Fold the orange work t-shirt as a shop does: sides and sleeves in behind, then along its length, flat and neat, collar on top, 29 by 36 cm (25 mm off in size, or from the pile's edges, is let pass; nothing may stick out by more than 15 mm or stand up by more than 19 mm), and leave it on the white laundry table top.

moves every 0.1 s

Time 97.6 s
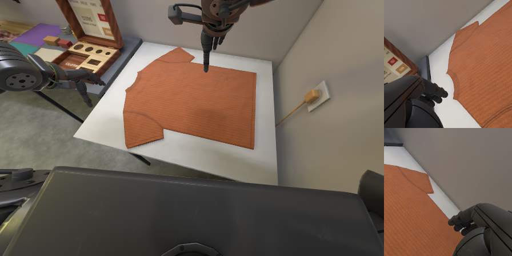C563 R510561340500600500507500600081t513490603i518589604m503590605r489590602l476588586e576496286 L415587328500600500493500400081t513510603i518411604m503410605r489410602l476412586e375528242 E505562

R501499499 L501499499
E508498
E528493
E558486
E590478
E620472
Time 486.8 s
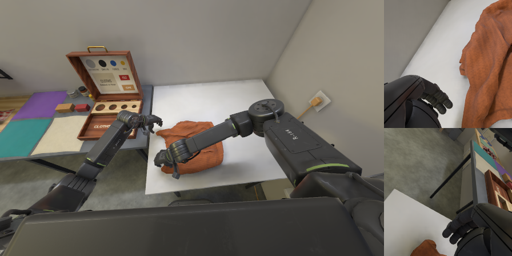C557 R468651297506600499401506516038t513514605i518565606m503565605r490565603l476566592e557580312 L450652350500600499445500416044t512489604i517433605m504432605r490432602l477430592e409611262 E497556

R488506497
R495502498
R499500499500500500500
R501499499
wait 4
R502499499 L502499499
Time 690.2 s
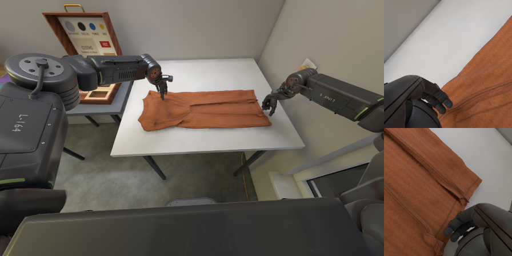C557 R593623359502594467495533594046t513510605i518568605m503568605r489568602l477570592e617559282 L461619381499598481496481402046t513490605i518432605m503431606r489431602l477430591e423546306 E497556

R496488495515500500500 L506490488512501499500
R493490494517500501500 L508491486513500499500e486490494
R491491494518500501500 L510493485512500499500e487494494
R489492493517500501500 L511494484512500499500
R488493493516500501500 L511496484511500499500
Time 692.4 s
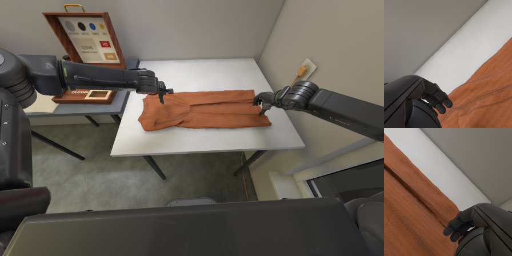C557 R573611351500600506486494599046t512510605i518568605m503568605r489569602l477571592e624557268 L463611368500600508502508400046t513490605i518432605m503432606r489431602l477430591e408537299 E497556

R464485486498493500500 L480490490498496500500
R461485485498493500500 L480490489498495500500
R459486484498492500500e493497517 L479491488498495500500e487492489
R458487484498492500500 L478490488498494500500e487491488
R457489483498492500500 L478490487498494499500
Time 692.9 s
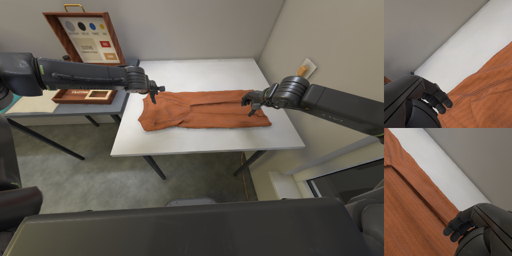C557 R557605345499600503475497597046t513510605i518568605m503568605r489569602l477571592e622556274 L454607364500600506509506401046t513490605i518432605m503432606r489431602l477430591e402534294 E497556

R456490482498492499500 L477491487498494500500e482501486
R454493482498492500500 L477492486498495500500e480506485
R453495481498491500500 L476493486498494500500
R452498481499491500500 L475494485498494500500
R451499480500491500500 L475494484498494500500
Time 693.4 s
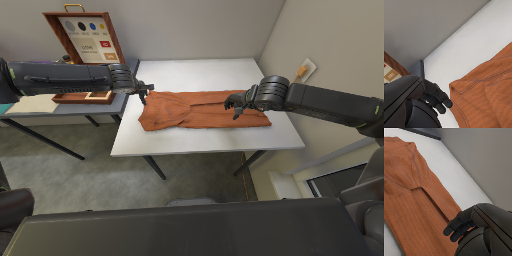C557 R537602337500600500464500593046t513510605i518568605m503568605r489569602l477571592e616557285 L445604358500600503518503402046t513490605i518432605m503432606r489431602l477430591e394535287 E497556

R451499479500492500500 L475496484498494500500
R450499478500492500500e470502534 L475497483498494500500
R449499477500492500500e468493535 L475498483498494500500
R448500477500491500500e464482536 L476499483499494500500
R449499477500491500500 L476499483499494500500
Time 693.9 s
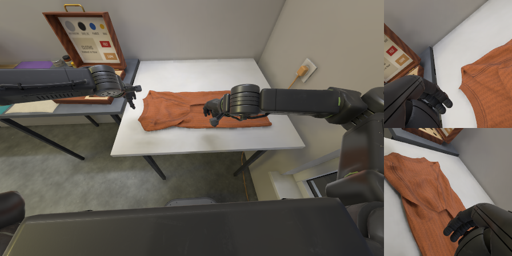C557 R516602328500600501452500588046t513510605i518568605m503568605r489569602l477571592e603556299 L434603351500600500526500404046t513490605i518432605m503432606r489431602l477430591e387535278 E497556

R449500476500491501500 L476500482500494500500
R450499476500491501500e452470530 L476500481500495500500e483513477
R450500476500492501500e447460527 L476500481500495500500
R452499476500492500500e445464523 L476500481500495500500
R453500476499493500500e445477518 L477500481500495500500
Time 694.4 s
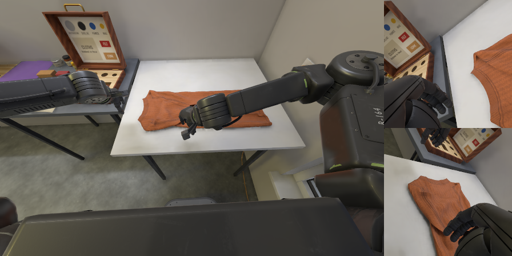C557 R494602318500600501442500581046t513510605i518568605m503568605r489569602l477571592e582544312 L424602344500600501534500406046t513490605i518432605m503432606r489431602l477430591e380539268 E497556

R454500476500493500500e446482515 L478500481500495500500
R455501476500494500500e446487512 L479501481499495500500
R456501475500494501500e446485507 L479501481499495500500
R457502475500495501500e448486504 L480502481500495500500
R459503475500495501500e449493501 L481502481500495501500
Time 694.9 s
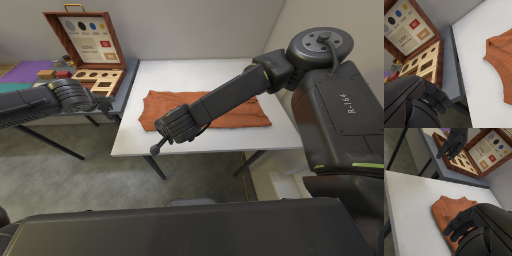C557 R476603309500600500435500576046t513510605i518568605m503568605r489569602l477571592e558537316 L415603336501600500540500408046t513490605i518432605m503432606r489431602l477430591e375543257 E497556

R460503475500495500500 L482502481500495501500
R462503476500495500500 L482503482500496500500
R464503477500495501500e461515498 L483503483500496500500
R466504478500495501500e467528499 L484503483500496500500
R468504478500496501500e471537499 L485503484500496500500
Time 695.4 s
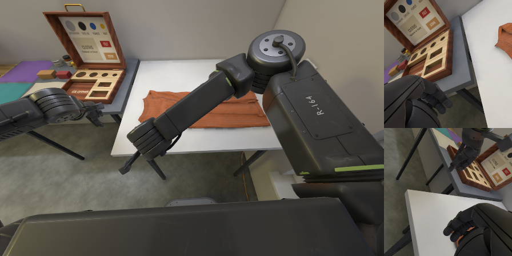C557 R458605298501600500429500570046t513510605i518568605m503568605r489569602l477571592e539541316 L406605328501600500547500412046t513490605i518432605m503432606r489431602l477430591e373548247 E497556

R470504479500496501500e472537497 L486503485500496500500
R471504480500496501500e471528494 L487503485
R473503482e471516492 L488503486500497501500
R476503482500497500500e472508491 L489503486500497501500
R479503484500497500500 L490503488499497500500
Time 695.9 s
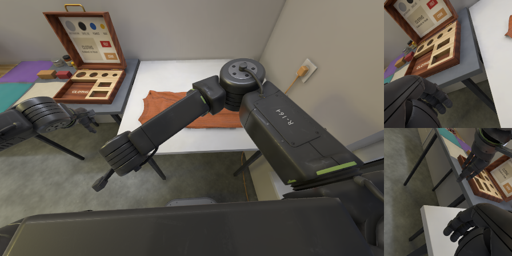C557 R445607289500600500426500567046t513510605i518568605m503568605r489569602l477571592e527551313 L400607322500600501551501414046t513490605i518432605m503432606r489431602l477430591e372552238 E497556

R482502486 L491503489499498500500
R488501491500498501500
hold
R499500498
R501500499
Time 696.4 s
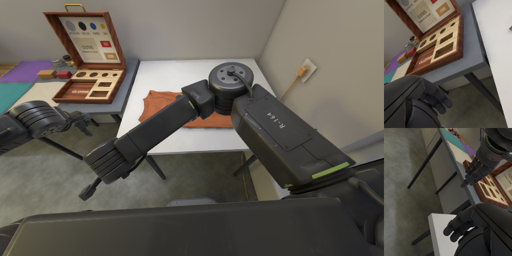C557 R440607286500600500424500565046t513510605i518568605m503568605r489569602l477571592e522552311 L398608320500600500553500415046t513490605i518432605m503432606r489431602l477430591e372554235 E497556

hold
hold
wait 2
R503499499 L502499500
hold
hold
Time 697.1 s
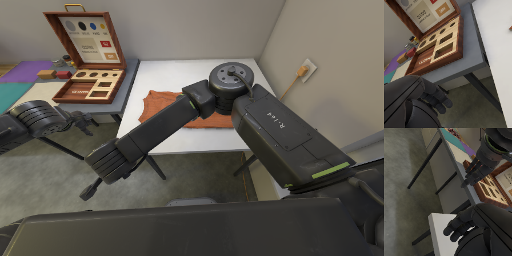C557 R440608286500600500424500565046t513510605i518568605m503568605r489569602l477571592e522552312 L398608320500600500553500415046t513490605i518432605m503432606r489431602l477430591e372553235 E497556

hold
hold
B501501497
B504502488
B508505475
B513507462
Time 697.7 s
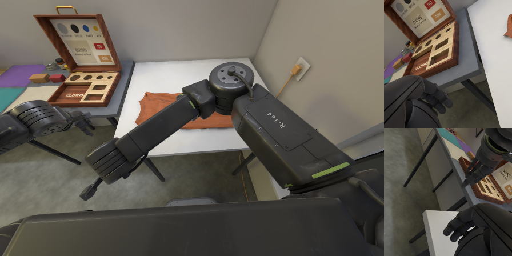C556 R440607286500600500424500565046t513510605i518568605m503568605r489569602l477571592e521552312 L398607320500600500553500415046t513490605i518432605m503432606r489431602l477430591e372553234 E497556

B516510451
L501500500 B519511441
B522513433
B524514427
B525514423
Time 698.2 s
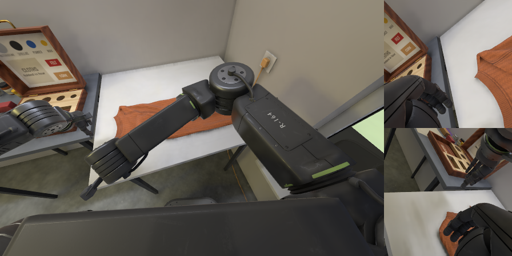C556 R441608286500600500424500565046t513510605i518568605m503568605r489569602l477571592e521552311 L398608320500600500553500415046t513490605i518432605m503432606r489431602l477430591e372553230 E497556

B526514422
B526514424
B524513428
B521512433
B519511441
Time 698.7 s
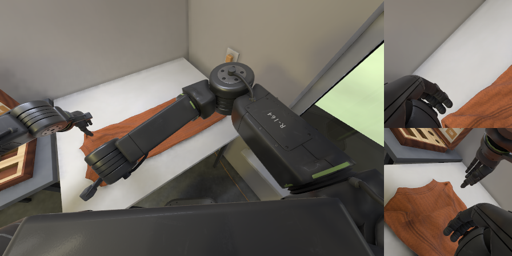C557 R441608286500600500424500565046t513510605i518568605m503568605r489569602l477571592e521552311 L398608320500600500553499415046t513490605i518432605m503432606r489431602l477430591e372553231 E497556

B516509452
B512507464
B507504477
B503502489
hold
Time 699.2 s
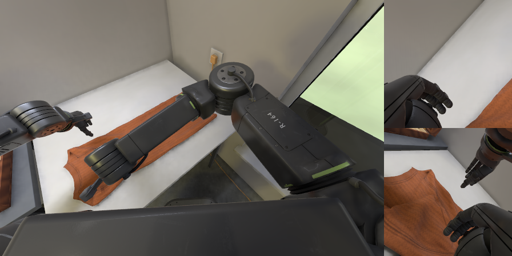C557 R441607285500600500424500565046t513510605i518568605m503568605r489569602l477571592e522552311 L398608319500600500553500415046t513490605i518432605m503432606r489431602l477430591e372553234 E497556

hold
hold
hold
R499504499e498506499 L500504501
R496508497501500501500e496513498 L500508502499499500500
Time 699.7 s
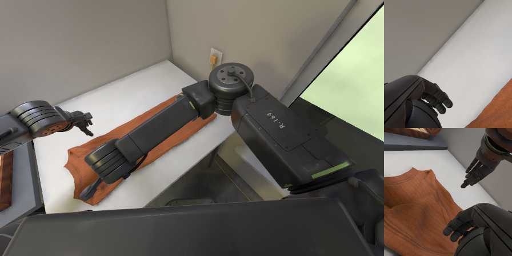C557 R440608286500600500424500565046t513510605i518568605m503568605r489569602l477571592e522552311 L398608320500600500553500415046t513490605i518432605m503432606r489431602l477430591e372553235 E497556

R493513495e494524496 L499513503
R492516495501500501500e493524495 L498516504499499499500
R491519495501500502500e492527493 L498518506499499499500
R490521495502500502500e491530491 L497519506499498499500
R489521495e493534490 L498520506498498499500
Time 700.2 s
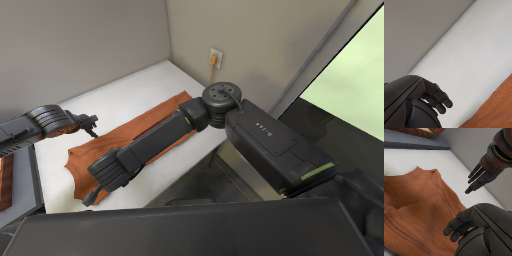C557 R436616284498600502424497565046t513510605i518568605m503568605r489569602l477571592e519563309 L397616322502600498555497416046t513490605i518432605m503432606r489431602l477430591e372552239 E497556

R490520495501500502500e494534489 L498519505e501501513
R492517495501500502500e496529490 L498516504499499500500e501503511
R494514495e496522491 L499513503499499500500
Re497514494 L500508502
R499504498
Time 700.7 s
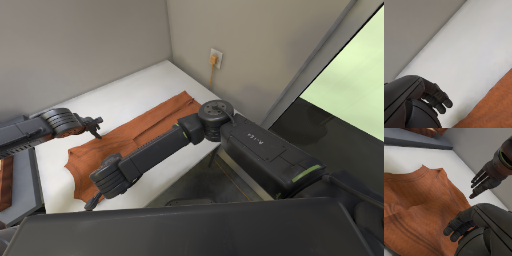C557 R433622282497600503424496564046t513510605i518568605m503568605r489569602l477571592e518574305 L396622324502600496556495417046t513490605i518432605m503432606r489431602l477430591e372552244 E497556

hold
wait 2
R501501499 L500501499
R501504499501499500500e502510497 L500504500
R501507499501498501500e503514496 L500507500500500499500
R501510499501498501500e505516496 L501509500
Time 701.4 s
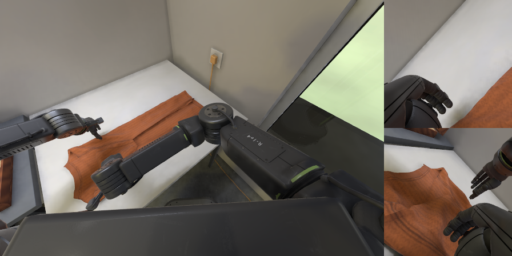C557 R432624282496600503423495564046t513510605i518568605m503568605r489569602l477571592e518577305 L396624325503600495556495417046t513490605i518432605m503432606r489431602l477430591e372553245 E497556

R501511499501497501500e505515496 L501510500
R501512498500497501500e505516495 L500511500
R501512498500496501500e505516495 L500512500500500500500
R501513499e505516495 L500512500
R501512499501497500500e505516494 L500512500499500500500
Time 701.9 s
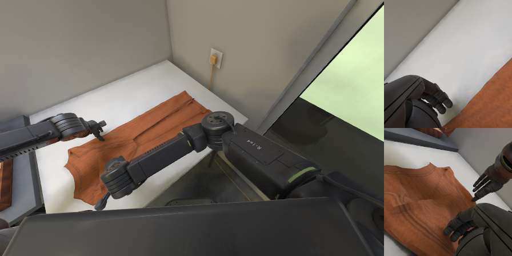C557 R432629282495600503420494560046t513510605i518568605m503568605r489569602l477571592e521584303 L395629325504600495556494417046t513490605i518432605m503432606r489431602l477430591e373553247 E497556

R500511499501497500500e504515494 L500511501
R500509499501497501500e504514494 L501509500
R501508499e504512495 L501507500500500499500
Re503508496
R501502499
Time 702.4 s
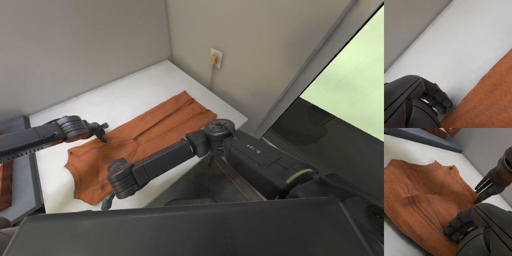C557 R432633282494600504418493557046t513510605i518568605m503568605r489569602l477571592e523589301 L395633325504600494556493417046t513490605i518432605m503432606r489431602l477430591e373553249 E497556

hold
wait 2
L501500499
R501500499 L501501499
R501501499
L501502499
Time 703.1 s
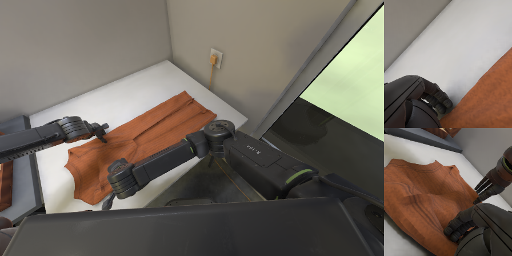C557 R432634282494600504418492557046t513510605i518568605m503568605r489569602l477571592e523590300 L395634325505600494556493417046t513490605i518432605m503432606r489431602l477430591e373554249 E497556

hold
L501502499
hold
R501500500
hold
hold
L501501499m500499500
hold
Li500499500
hold
hold
hold
Lt499500500
hold
hold
hold
Li500499501m501499501
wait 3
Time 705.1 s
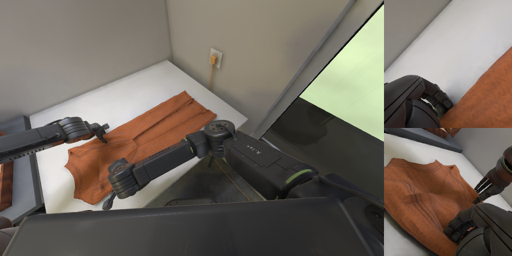C556 R432634282494600504418492557046t513510605i518568605m503568605r489569602l477571592e523590301 L395634326504600495556493417046t512490604i517432606m504431605r489431602l477430591e373554250 E497556

hold
Lt500500499m500499500
hold
Li501498499
Lm499499500
Lt500500501
hold
Li500499500
R501500499
R501501499 Lt501500500i499500500
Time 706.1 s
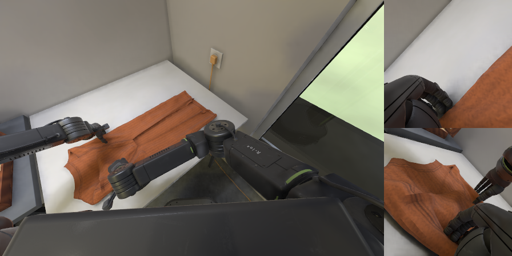C557 R432634282494600504418492557046t513510605i518568605m503568605r489569602l477571592e523590301 L395635326504600495556493417047t512490605i518430605m503431605r489431602l477430591e373554250 E497556

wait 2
Li500501501
R500501499
Lm499499501
Li500501500
Lm500500501
hold
Li500501500
hold
R501501500501499500500t501505499i500495500m500495500r500495500l500495500 L501502498t500495500i500505500m500505500r500505500l500506500
R500500500501499501500t501505500e501505498 L502502497498499500500
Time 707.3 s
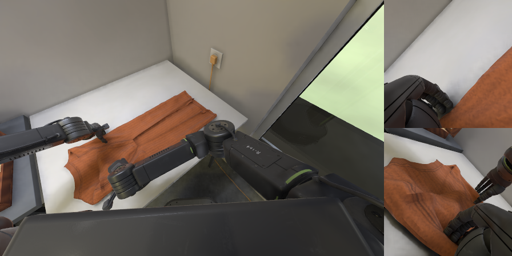C556 R432635282494600505418492557042t512511604i518567605m503566605r489567602l477568592e522590300 L395634326504600495556493417044t513489605i518434606m503432605r489434602l477433592e373554250 E497556

R499500501i500495500m500495500r500495500l500495500e502508496 L502502496i500505500r500505500l500506500
R498500501501499502500t500504500i500495500m500495500r500494500l500495500e503511494 L503502495t500495500i500506500m500505500r500505500l500506500
R498500501502500502500t500504500i500495500m500495500r500494500l500495500e503511493 L503502495498500499500i500505500m500505500r500505500l500506500e500503499
R499500501502500502500t500504500i500495500m500495500r500494500l500495500e503511493 L503502495497500498500t500496500i500506500m500506500r500505500l500506500e500503499
R499500501502500502500t500504500i500495500m500495500r500494500l500495500 Lt500495500i500507500m500505500r500505500l500505500
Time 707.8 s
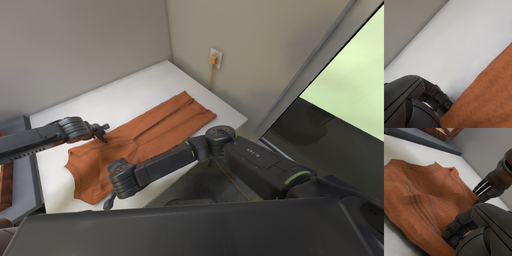C556 R431634283492599506418490556031t513516605i518560605m503559605r489558602l477561592e524594298 L396634324505600493556491418033t513483605i518436606m503441606r489441602l477442592e373554249 E497556

R499501501502500502500t500504500i500495500m500495500r500494500l500495500e501501500 L502502496497500498500t500495500m500506500r500505500l500505500
R498501501502500503500t500505500i500495500m500495500r500494500l500495500e499493505 L502503496497500498500t500495500i500508500m500506500r500505500l500505500
R498501501502500504500t500505500i500495500m500495500r500494500l500495500e497487508 L503503496496500498500t500495500i500508500m500506500r500505500l500505500
R498501501503500504500t500506500i500495500m500495500r500494500l500495500e495481511 L503503496496500498500t500495500i500508500m500506500r500505500l500505500
R498501501503500505500t500506500i500495500m500495500r500494500l500495500e493474513 L503503496495500497500t500495500i500509499m500506500r500505500l500505500
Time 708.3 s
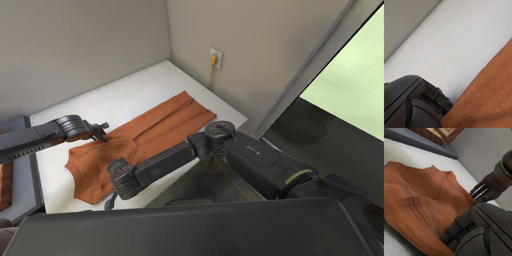C556 R430634284487599509419484556020t512520605i518553606m503552605r489549603l476553592e523591300 L396634324508599489556487418018t513477605i518444606m503449606r489449602l476450592e373554249 E497556

R498501500504500506500t500506500i500494500m500495500r500494499l500495500e489466514 L502503496494500497500t500494500i500509499m500506500r500505500l500505500
R498501500504500506500t500506500i500494500m500495500r500494499l500495500e484455514 L502503496493500496500t500494499i500508499m500506499r500505500l500505500
R500502500504500505500t501506500i500494500m500495500r500494500l500495500e483456511 L502502496494501497500t499493499i500506499m500507499r500505500l501505500
R501502501t501507500i500493500m500495500r500495500l501494500 Lt499493499i500505500m500506499r501505500l501505500
Rt501507500i500493499m500494500r500495500l501494500 L501501498498500499500i500504501m500506500r501505500l501505500
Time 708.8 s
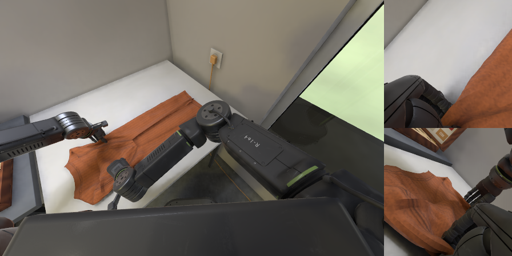C556 R429634284480597514420476555006t512527605i518546606m503545606r489541603l477545592e517575305 L397634322512598482555479419005t513472605i518454606m503456606r489456602l477457592e373554250 E497556

Rt500507499i500492498m500494499l501494500 Lt500498499i500505500m501506499r500505500l500504500
R501502500500500501500t500508499i500493498m500493499 Li500507498m501506499r500505500
Rt500508498i499495499m500497499 Lt500493499i500504499m501503499
Rt501516495i499491497m501496497 Lt501485496i499505498m500504498
Rt502523492i498487495m501493496 Lt501478493i499508497m500505497
Rt502524491 Lt502476491i499511495m500507496
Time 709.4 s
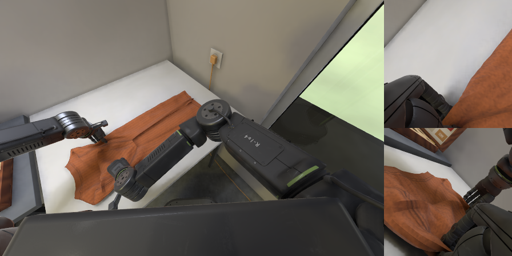C556 R429634284479597514420475555002t513529606i518543606m503543606r489539603l477540592e517574306 L397635322512598482555478420003t513473605i518457606m503458606r490461603l477460592e373554250 E497556

Rt502524491
hold
Li497510496
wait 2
R500499500500500499500 L501499499
R500497500e501501500 L500496499501500500500
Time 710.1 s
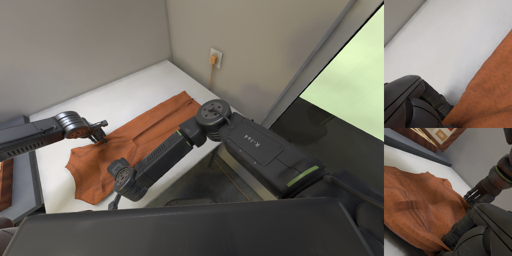C556 R429634284480597514420476555001t512529605i518543606m502543606r489539603l477540592e518574306 L397634322512598482555478420002t513472605i519457606m502458606r490461602l477460592e373554250 E497556

R501494499499500498500e502503500 L500492499502500501500
R501491498498500498500e503504500 L500489498
R501488498498500498500e503504500 L501487498502500502500i497511495
R501487498498500497500e502503500 L501487499503500502500
R501486498498500497500e502503500 L500486499
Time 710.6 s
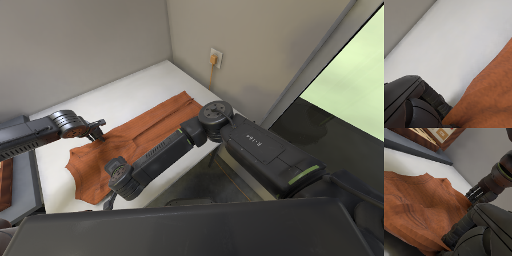C557 R429630284484598511419480555001t512529605i518543606m502543606r489539603l477540592e519575306 L397630322510598485556482419002t512472605i517457606m502458606r490461602l477460592e373553248 E497556

R501486498498500497500e501502500 L500485499503500501500
R501485498498500497500e500502499 L500485499503501501500
R501485498498500497500e500502499 L500485499503501502500
R501486498498501497500e499503498 L500485499503500502500
R501487499498501497500e499504498 L500485499502500502500
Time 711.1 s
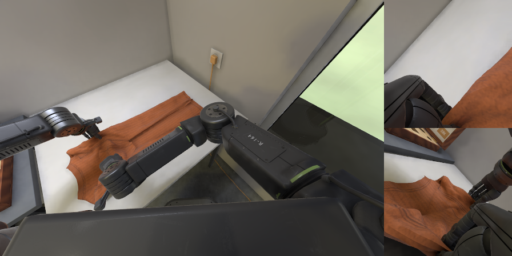C557 R430624283488599508419486556001t512529605i518543606m502543606r489539603l477540592e519576305 L397624322508599489556486418002t512472605i516457606m502458606r490461602l477460592e372553244 E497556

R501488499e499505498 L500486499502500502500
R500488498498500498500e499504498 L500488499502500502500
R501490498499500498500e499506497 L500489499502500501500
R501491498499500498500e499506497 L500491499502500501500
R501494499e499505497
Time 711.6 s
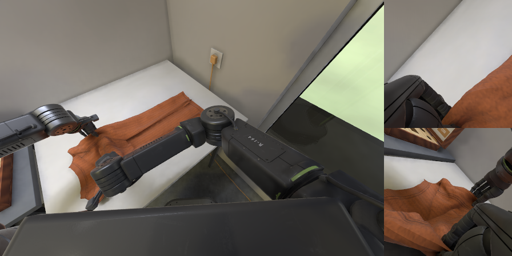C557 R430619283492599506418490557001t512529606i518543606m502543606r489539603l477540592e519578305 L396619322506599492556490418002t512472605i516457606m502458606r490461602l477460592e372553242 E497556

L501497499
hold
L501499499
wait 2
R502497499 L501497500
R504495499499500499500 L502495501
R506493499 L502493503501500501500
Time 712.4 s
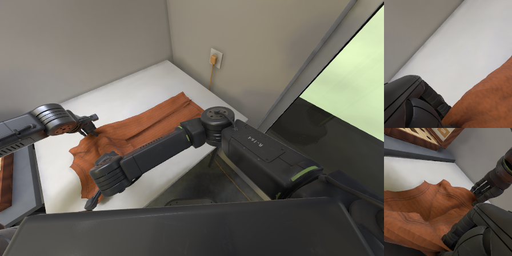C557 R430619283492600506418490557001t512529606i518543606m502543606r489539603l477540592e519579304 L396619322506599492556490418002t512472605i516457606m502458606r490461602l477460592e372553242 E497556

R507492499499500499500 L503491504502500501500
R508491499499500499500 L503490505502500501500
R508490499499500498500 L503489506502500501500
R508489498498499498500e502488506 L502489506502500501500
R508490498e502484507 L502490505502500502500
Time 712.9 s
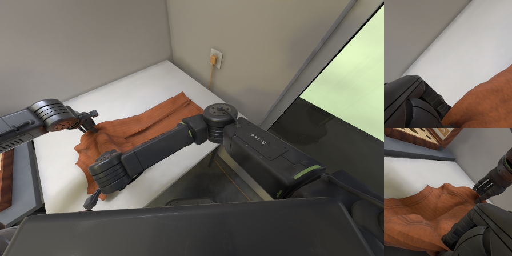C557 R433615283494600504418493557001t512529606i518543606m502543606r489539603l477540592e521577306 L397615325504600494556493417002t512472605i516457606m502458606r490461602l477460592e372552243 E497556

R507491499499500499500e501485506 L502491504
R506493499499500499500e501489504 L503492503
R504495499 L502495502
L501497501501500500500
R502499499500500499500
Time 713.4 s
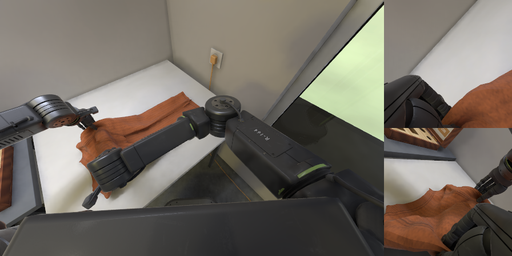C557 R435612282495600503418495557001t512529606i518543606m502543606r489539603l477540592e521572308 L397612326503600495556494417002t512472605i516457606m502459606r490461602l477460592e372552244 E497556

hold
hold
hold
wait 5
R503496501 L504496500
R506493503500501500500e504492504 L506492502500500501500
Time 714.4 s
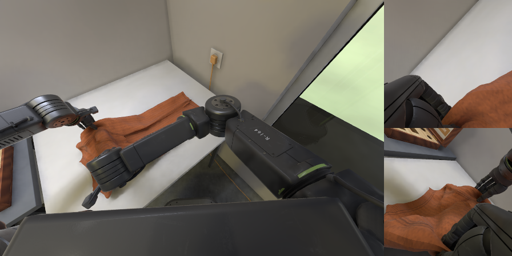C557 R435612283496600503418495557001t512529606i518543606m502543606r489539603l477540592e521572308 L398612327503600496556495417002t512472605i516457606m502459606r490461602l477460592e372552244 E497556

R509489505e507487507 L509489505
R511488506e507480508 L511488506
R513487507499501500500e509476509 L513487508501500501500
R514486508e511469510 L514486509
R516486510499502499500e512469509 L515486510
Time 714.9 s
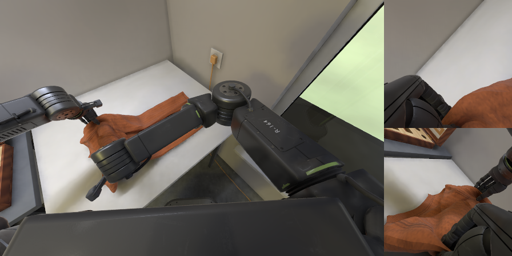C557 R440607286496600502419496558001t512529606i518543606m502543606r489539603l477540592e525563312 L402607330502600497556496417002t512472605i516457606m502458606r490461602l477460592e373550248 E497556

R517487511e514474508 L516486511501500501500
R518488512500502499500 L518488512
R519489512e519484507 L519489512501500501500
R520490514499502499500e520478507 L520489514
R521490515e522479506 L521490515502500501500
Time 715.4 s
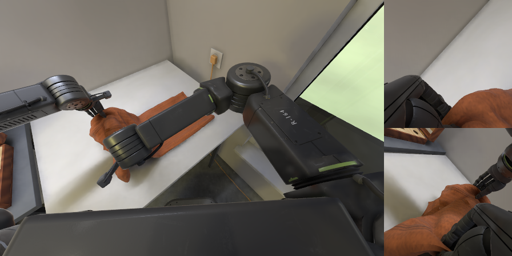C557 R447603292497600501420497560001t512529606i518543606m502543606r489539603l477540592e532554315 L409602336501600497556497417002t512472605i516457606m502458606r490461602l477460592e375547257 E497556

R522491515499502498500e522485505 L522491515
R522492516499502498500e523484504 L522492515e511490525
R522494516e523478503 L522493515502500501500e513485525
R521496516499502499500e522473501 L521495515e514482525
R521498515e521474500 L521497515e515484525
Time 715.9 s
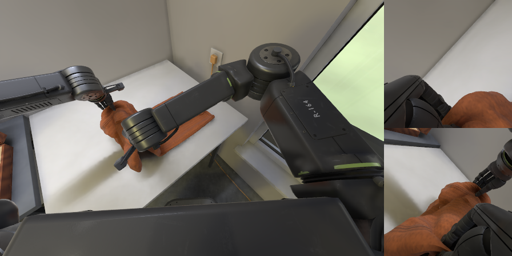C557 R456600299499600500422499562001t512529606i518543606m502543606r489539603l477540592e542545317 L418600343500600500556500417002t512471605i516456606m502458606r490461602l477460592e380542268 E497556

R520499513500502499500e520482500 L520499514e515488524
R519501513500502500500e520492501 L519501513e515492522
R518503512 L518503512e514493520
R517504511500501500500 L516503511e515492519
R516504510500501500500 L515504510e514492517
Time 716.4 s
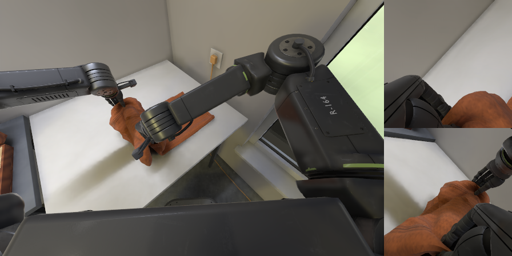C557 R464601305499600500423500564001t512529605i518543606m502543606r489539603l477540592e551541317 L426601349500600500556500417002t512471605i516456606m502458606r490461602l477460592e386538277 E497556

R514504509 L513504509e513494515
R511504507500501500500 L511503507
R507503504 L507502504
R504501501
L502499500
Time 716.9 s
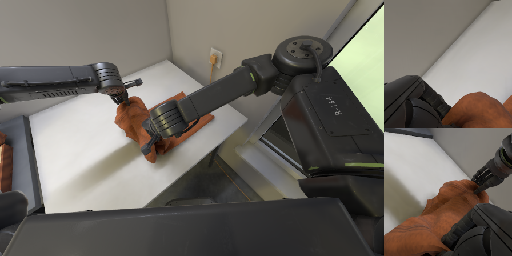C557 R467602308499600500424500565001t512529605i518543606m502543606r489539603l477540592e555542317 L429602351500600500556500417002t512471605i516456606m502458606r490461602l477460592e389536281 E497556

hold
hold
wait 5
R499499497499500501500 L499499497499500502500
R497499496497500503500 L497499496497500503500
R495499494496500505500 L495499494496500505500
